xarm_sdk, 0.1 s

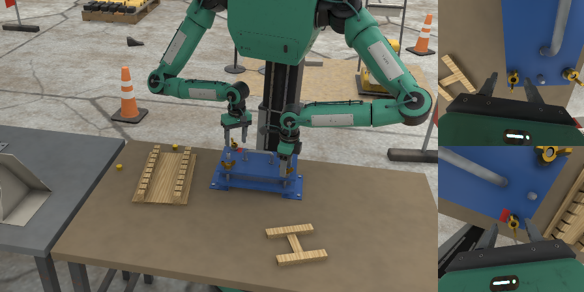R 264 -57 980, 0 0 -100, 75 -66 0, 60. L 354 177 980, 0 0 -100, -100 -3 0, 60. Base. Camera 1626 506 1879, -77 -36 -53, -43 90 1
right.set_servo_cartesian([264.0, -57.2, 980.0, -179.9, -0.1, 48.7])
right.set_gripper_position(463)
left.set_servo_cartesian([354.1, 176.7, 980.4, 179.9, 0.0, -88.3])
left.set_gripper_position(463)
base.move(0.0, 0.0, 0.0)

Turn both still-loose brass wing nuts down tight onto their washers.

right.set_servo_cartesian([250.2, -60.9, 985.4, -179.9, -0.1, 52.2])
left.set_servo_cartesian([362.0, 190.3, 985.6, 180.4, -0.1, -84.8])
base.move(-0.1, -0.1, 0.0)
